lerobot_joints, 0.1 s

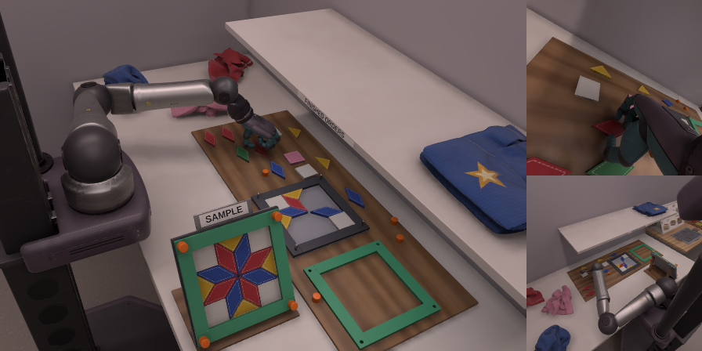R joints -81 103 -93 104 102 60 0, 549 182 12, -1 0 -100, 93 -37 0, 17, tips 17 24 107, 18 68 108, 6 44 71, -10 40 63, -21 39 57. Torso joints 644. Base. Camera -6 -810 851, 38 67 -64, 89 -45 7
{"j1.pos": -80.8, "j2.pos": 102.6, "j3.pos": -93.5, "j4.pos": 103.7, "j5.pos": 101.7, "j6.pos": 59.5, "j7.pos": -0.3, "grip.pos": 18, "thumb_x.pos": 17.0, "thumb_y.pos": 23.7, "thumb_z.pos": 106.8, "index_x.pos": 17.6, "index_y.pos": 68.5, "index_z.pos": 107.9, "middle_x.pos": 6.4, "middle_y.pos": 43.8, "middle_z.pos": 70.8, "ring_x.pos": -9.7, "ring_y.pos": 40.2, "ring_z.pos": 63.0, "little_x.pos": -21.3, "little_y.pos": 38.9, "little_z.pos": 56.6, "t1.pos": 643.6, "forward.pos": 0.0, "left.pos": 0.0, "turn_left.pos": 0.0}

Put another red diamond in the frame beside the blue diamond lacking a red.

{"j1.pos": -79.7, "j2.pos": 99.9, "j3.pos": -95.4, "j4.pos": 105.2, "j5.pos": 100.7, "j6.pos": 61.0, "j7.pos": -3.7, "grip.pos": 3, "thumb_x.pos": 17.0, "thumb_y.pos": 26.5, "thumb_z.pos": 105.7, "index_x.pos": 17.9, "index_y.pos": 63.9, "index_z.pos": 106.7, "middle_x.pos": 6.4, "middle_y.pos": 43.8, "middle_z.pos": 68.6, "ring_x.pos": -9.7, "ring_y.pos": 40.3, "ring_z.pos": 60.7, "little_x.pos": -20.2, "little_y.pos": 39.6, "little_z.pos": 54.5, "t1.pos": 643.8, "forward.pos": -0.1, "left.pos": 0.1, "turn_left.pos": 0.0}
